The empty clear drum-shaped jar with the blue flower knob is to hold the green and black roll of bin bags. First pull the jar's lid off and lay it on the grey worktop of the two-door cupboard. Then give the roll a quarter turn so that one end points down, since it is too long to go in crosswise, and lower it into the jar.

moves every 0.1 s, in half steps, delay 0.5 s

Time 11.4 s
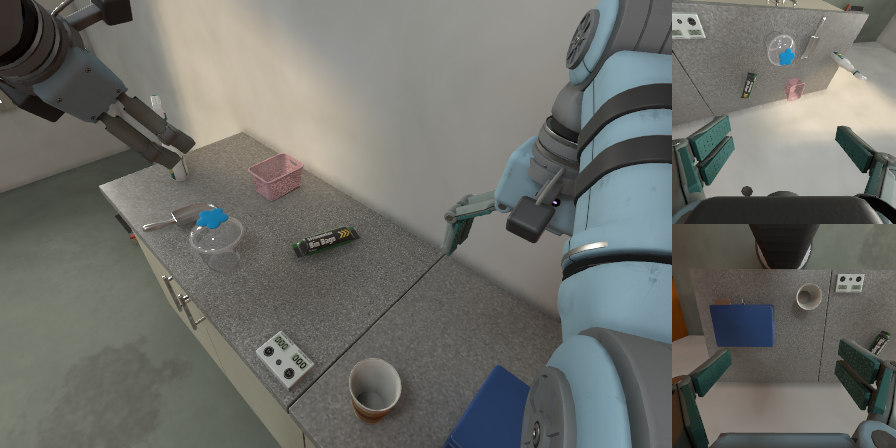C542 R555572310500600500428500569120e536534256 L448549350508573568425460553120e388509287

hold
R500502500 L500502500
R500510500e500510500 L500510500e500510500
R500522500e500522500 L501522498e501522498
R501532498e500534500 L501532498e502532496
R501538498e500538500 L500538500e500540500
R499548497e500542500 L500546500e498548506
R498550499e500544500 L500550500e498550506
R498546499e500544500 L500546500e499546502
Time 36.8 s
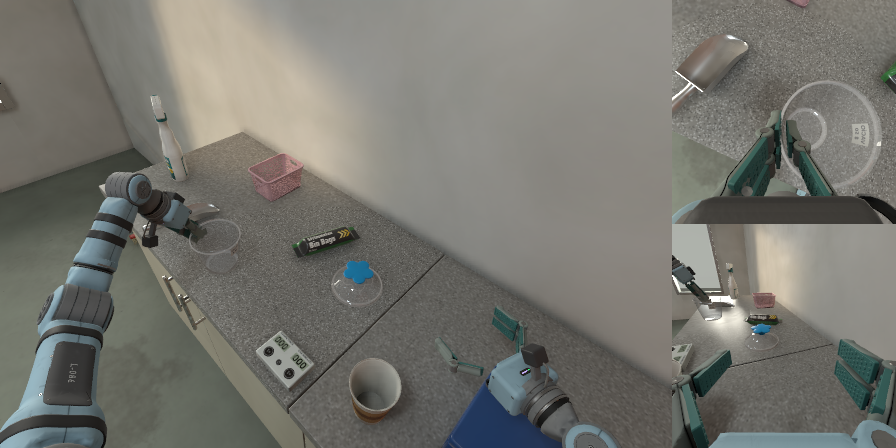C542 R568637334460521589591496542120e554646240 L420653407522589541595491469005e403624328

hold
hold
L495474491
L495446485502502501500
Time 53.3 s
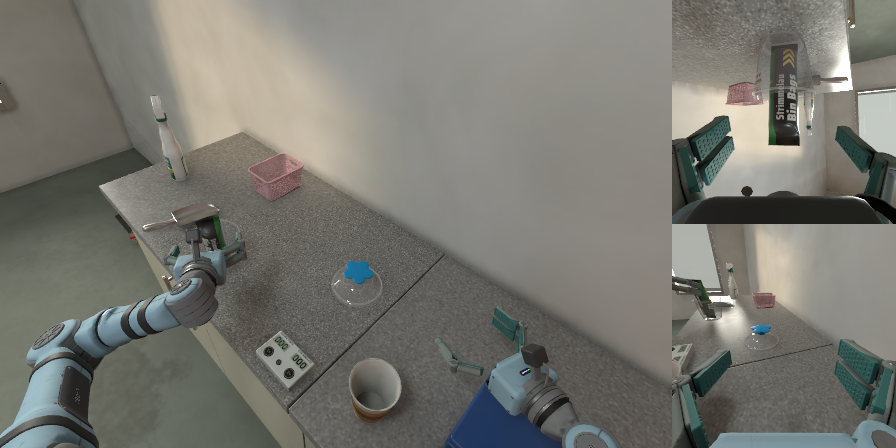C542 R569637334460521589591496542120e554646240 L439637381477537590403498476120e398639319

done
